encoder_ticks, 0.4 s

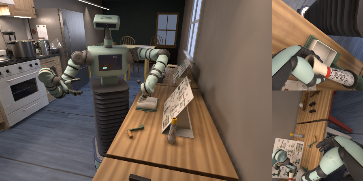R joints 13 32 27 122 131 -114 130, 389 -245 274, -5 100 1, 70 4 -71, 70, tips 13 -2 105, 20 81 105, 5 81 105. L joints 97 43 -114 88 -91 117 144, 337 217 150, -80 59 -10, 10 30 95, 24, tips 6 -20 103, 20 -56 105, 1 -57 105. Torso joints 266. Base. Camera 1311 -215 598, -87 31 -37, 33 94 2
2200,2409,2356,3438,3537,746,3523,70,13,-2,105,20,81,105,5,81,105,3154,2543,753,3046,1015,3380,3688,24,6,-20,103,20,-56,105,1,-57,105,266,0,0,2048

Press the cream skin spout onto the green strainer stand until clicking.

2200,2409,2356,3439,3538,746,3524,70,13,-2,105,20,81,105,5,82,105,3156,2539,752,3039,1012,3379,3689,28,5,-17,104,20,-59,105,1,-60,105,266,0,0,2048
